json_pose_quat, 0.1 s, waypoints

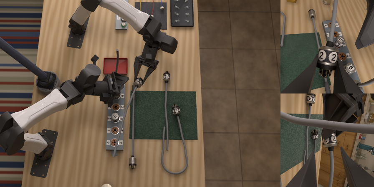R 349 -2 1001, 83 25 -49, 38 39 84, 44. L 405 22 974, -15 -82 -55, -99 17 1, 30. Camera 523 -541 2390, -7 34 -94, 98 19 0
{"right": {"position": [0.349, -0.002, 1.001], "rotation": [0.351, 0.418, 0.756, 0.361], "gripper": 0.044}, "left": {"position": [0.405, 0.022, 0.974], "rotation": [0.365, 0.568, -0.673, 0.302], "gripper": 0.030}}

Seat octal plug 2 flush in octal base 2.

{"right": {"position": [0.355, 0.002, 0.999], "rotation": [0.352, 0.423, 0.751, 0.365]}, "left": {"position": [0.405, 0.021, 0.974], "rotation": [0.360, 0.573, -0.671, 0.302], "gripper": 0.020}}
